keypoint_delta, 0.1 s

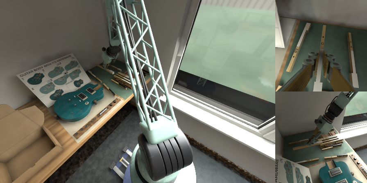R -332 612 953, -47 80 37, 61 -1 79, 11. Base. Camera 1577, 0 72 70, 100 0 0

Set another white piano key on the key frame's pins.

R554500489507502506493502490 B500500500
